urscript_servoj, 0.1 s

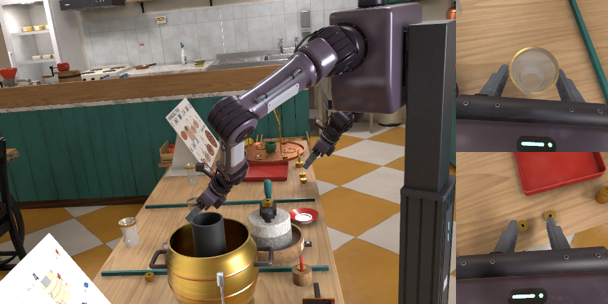R joints 39 70 -105 125 17 -44 -112, 362 -182 74, 59 18 -79, 29 -96 0, 44. L joints 50 57 -100 97 2 -50 -75, 531 290 41, 68 18 -71, 26 -97 0, 72. Torso joints 817. Base. Camera -385 1242 651, 59 -75 -30, -80 -59 -10
servoj([0.6877, 1.2191, -1.8283, 2.1855, 0.2989, -0.7666, -1.9574]) # right
rq_move(152) # right
servoj([0.8653, 0.9887, -1.7368, 1.6851, 0.0420, -0.8783, -1.3145]) # left
rq_move(88) # left
set_torso([0.817])
set_base([0.000, 0.000, 0.0000])

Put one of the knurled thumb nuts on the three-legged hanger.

servoj([0.6915, 1.2021, -1.8146, 2.1891, 0.2286, -0.8082, -1.9016]) # right
servoj([0.8748, 1.0233, -1.7205, 1.7398, 0.0153, -0.8983, -1.3109]) # left
set_base([0.000, 0.000, 0.0002])
